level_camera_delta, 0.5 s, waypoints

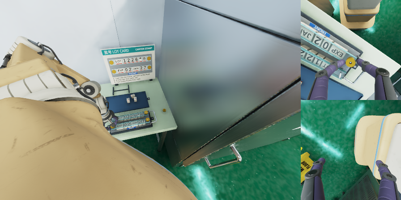R 212 923 -296, 0 100 0, -73 0 68, 126, tips 0 -74 146, 0 74 147. L -245 607 284, 0 100 0, -67 0 -74, 29, tips 0 23 146, 0 -23 147. Base. Head 43 50. Camera 1519, 0 77 64, 100 0 0

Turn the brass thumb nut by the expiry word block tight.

Rt500500500i500500500 L500500501500414500474t500469486i500544475
